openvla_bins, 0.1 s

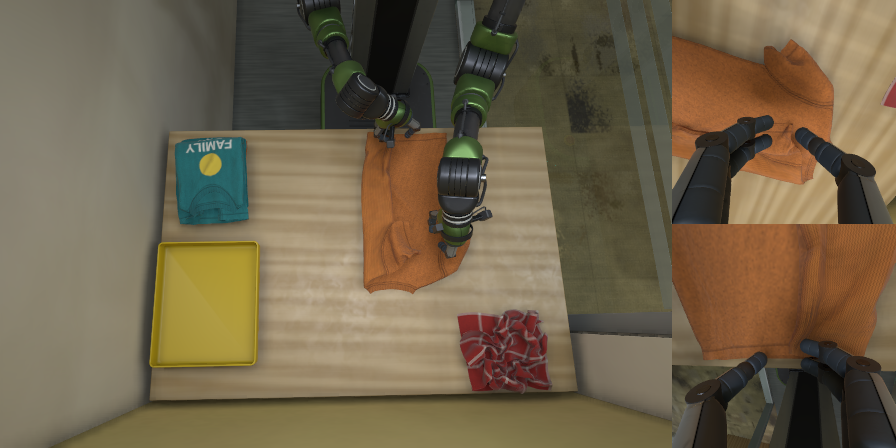R 165 -240 1144, 22 21 95, -97 2 22, 36, tips 0 -27 146, 12 26 146, -12 26 147. L 245 29 1004, -1 23 97, 22 95 -22, 24, tips 0 21 146, 12 -20 147, -12 -20 146. Base. Camera 1093, 1 -22 -97

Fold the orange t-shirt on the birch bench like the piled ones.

131 128 127 128 128 128 72 128 128 128 128 128 128 128 128 128 132 126 128 128 127 124 49 128 128 128 128 128 128 128 128 128 128 128 128
